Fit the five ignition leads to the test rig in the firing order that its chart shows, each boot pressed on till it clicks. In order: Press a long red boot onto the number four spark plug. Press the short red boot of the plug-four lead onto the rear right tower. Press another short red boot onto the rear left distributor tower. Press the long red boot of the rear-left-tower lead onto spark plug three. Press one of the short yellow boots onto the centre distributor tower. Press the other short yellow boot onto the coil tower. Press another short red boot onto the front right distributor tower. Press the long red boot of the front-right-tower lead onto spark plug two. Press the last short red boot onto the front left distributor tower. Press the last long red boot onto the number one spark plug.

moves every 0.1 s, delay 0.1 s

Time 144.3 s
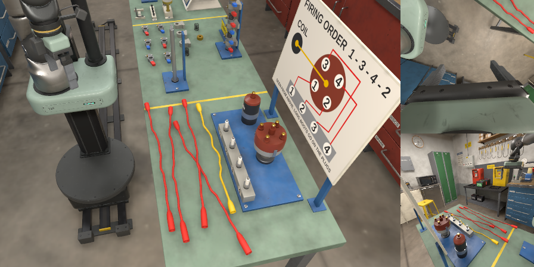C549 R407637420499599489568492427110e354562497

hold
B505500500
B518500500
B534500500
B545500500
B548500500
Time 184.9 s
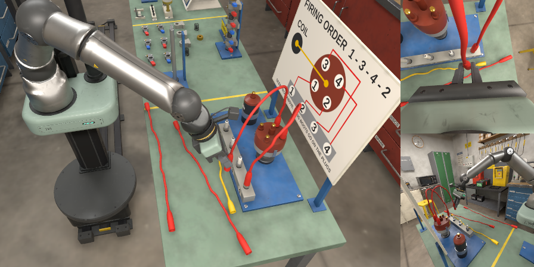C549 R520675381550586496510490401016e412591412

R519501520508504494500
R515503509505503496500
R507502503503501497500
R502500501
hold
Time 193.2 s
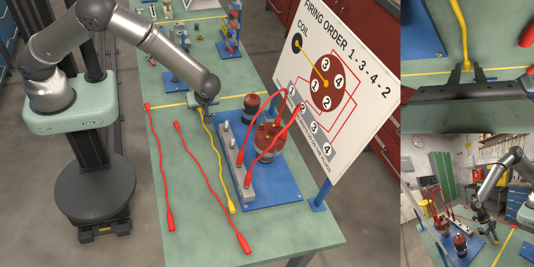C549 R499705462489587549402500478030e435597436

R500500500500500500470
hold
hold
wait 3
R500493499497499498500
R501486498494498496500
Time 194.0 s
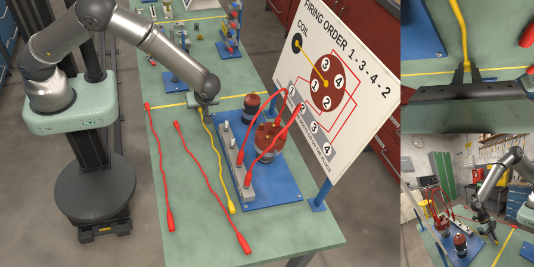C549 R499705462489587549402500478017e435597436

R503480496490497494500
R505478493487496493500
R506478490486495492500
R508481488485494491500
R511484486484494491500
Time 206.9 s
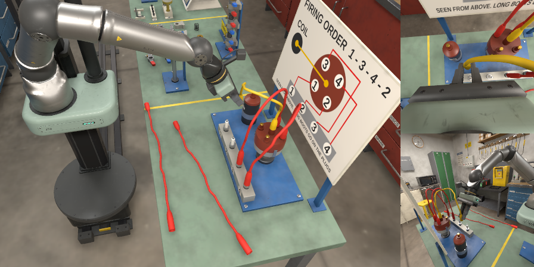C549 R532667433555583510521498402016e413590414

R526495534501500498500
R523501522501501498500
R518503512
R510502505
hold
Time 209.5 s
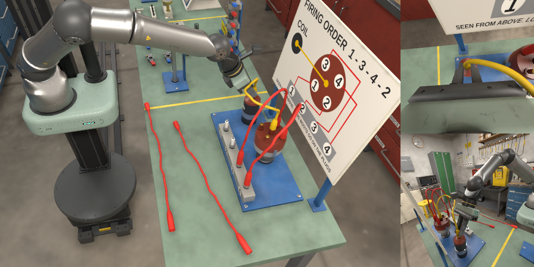C549 R544673446556582513520501402016e426596421

hold
hold
hold
R500500500500500500510
R500500500500500500508
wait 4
R498498499500501501500
R494493498501503502500
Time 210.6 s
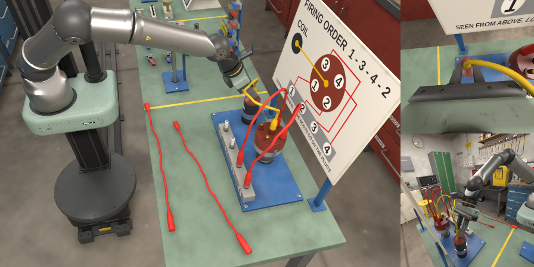C549 R544673446556582513520501402024e426596421

R487487497503506505500
R480484495504509508500
R474485493505511510500
R469488493505512511500
R468492492505512512500
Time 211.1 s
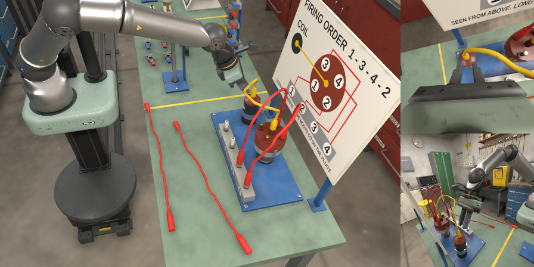C549 R535666444549587511507509401024e421590423

R467499491506512512500
R467505491506513512520
R468508492506513512500
R471509494506512512500
R472511493506513512500
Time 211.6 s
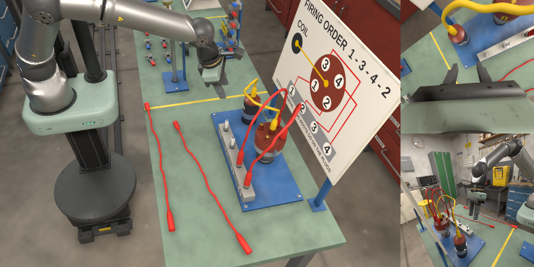C549 R517666440532594511480519404044e413584424

R473511494505513512500e495499496
R474512495505512512500
R475513495506512512500
R476514496506513512500
R478514496506513512500
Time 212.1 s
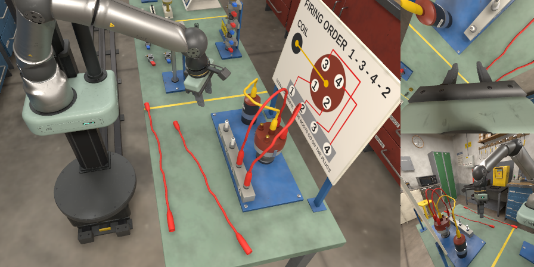C549 R502672438514598517453522414044e410583422

R479514497506513512500
R480514497506513512500
R481514498505512511500
R482515499505512511500
R482516500506512512500
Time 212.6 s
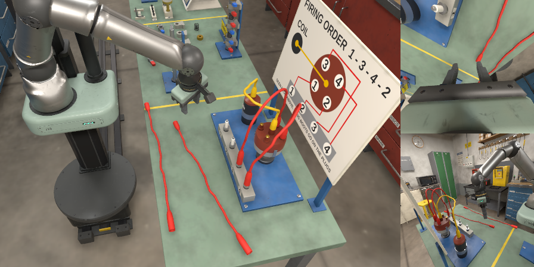C549 R491680436498596527429518432044e410585419

R483517500506513512500
R486517500506513512500
R488516501506512511500
R490516502505511510500
R492514503504510509500
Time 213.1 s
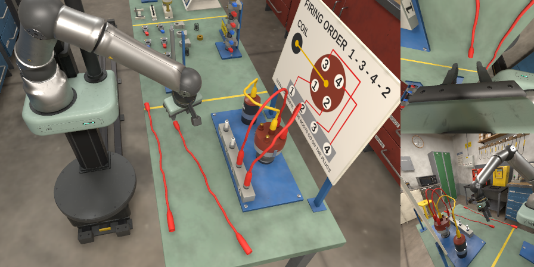C549 R482689437486591540412507453044e413590414

R496511502503507507500
R498508501502504504500
hold
hold
R500500500500500500500
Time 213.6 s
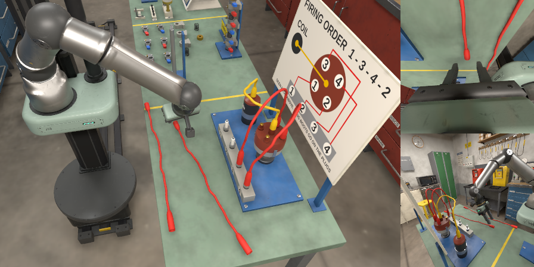C549 R480695438481586547407500463044e415594412

hold
R500503501500500500486
R499512502
R498518503
R498519504e505510493
R499516503500501500500e504509494
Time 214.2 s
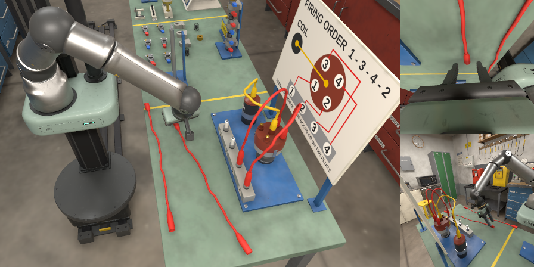C549 R479700439481586547407500463036e417595411

R499514502
R499510502
hold
R500501500
R501500500500500500470
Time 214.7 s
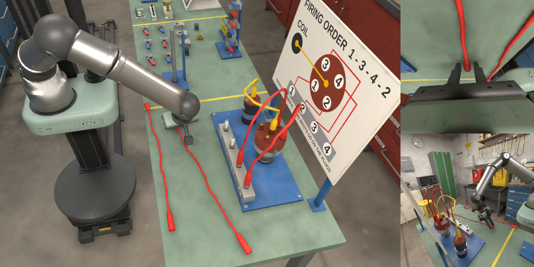C549 R479705440481586547407499464030e419599409

hold
hold
hold
hold
hold
R500493500497499498500
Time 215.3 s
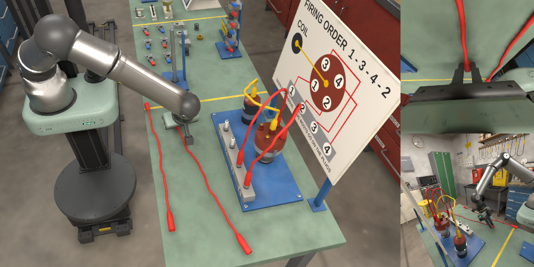C549 R479705440481586547407499464017e419599409

R502485498494498495500
R505479497491497493500
R507476494488497492500
R511475493486496491500
R515476491486496490500
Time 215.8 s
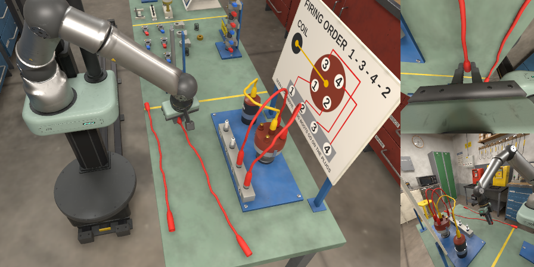C549 R481696438490594532409503460017e414589417

R519480489485496489500
R522483488485496489500
R524487487485496490500
R526489486485496490500
R528490486485496489500
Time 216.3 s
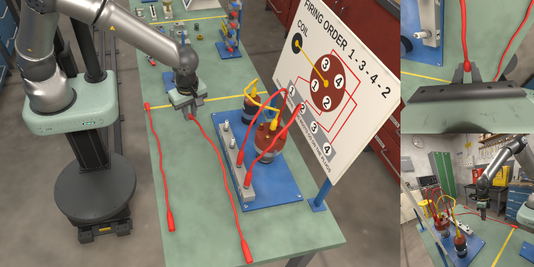C549 R493686431506600504413507451017e412581429

R529492486485496489500
R528493486485496489500
R527492486485496489500
R527491486485496489500
R529490485485496489500
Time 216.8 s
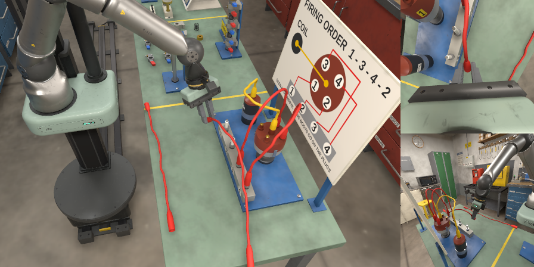C549 R508682423526594477419508442017e415579438

R532486483485496489500
R535483480485496489500
R539480477485496489500e514508508
R542477475485496490500
R543477473485496490500
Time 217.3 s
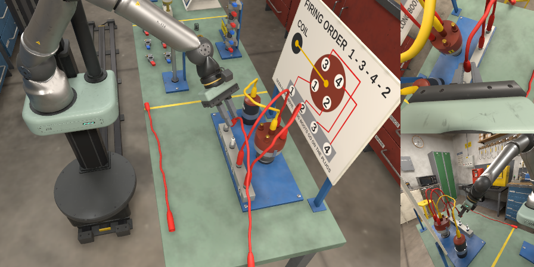C549 R527672412545577455425506434017e421581444

R543478474485496489500
R537484476486497489500
R530490479487497491500
R520495485490497493500
R511499491493498495500
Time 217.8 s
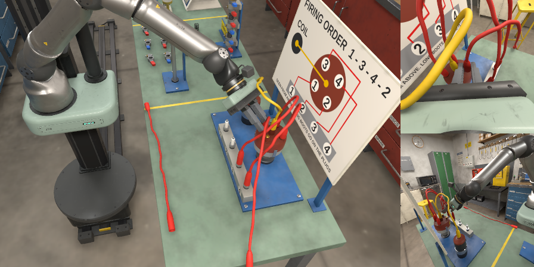C549 R546664399560555442430500428017e431589448

R504500496
hold
R500501499
hold
hold
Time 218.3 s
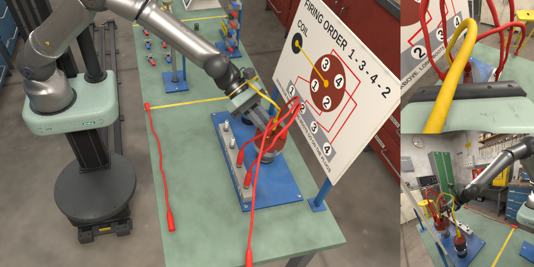C549 R548664397562550440431499427017e434591450

hold
hold
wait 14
R500503500
R500508500
R500511500
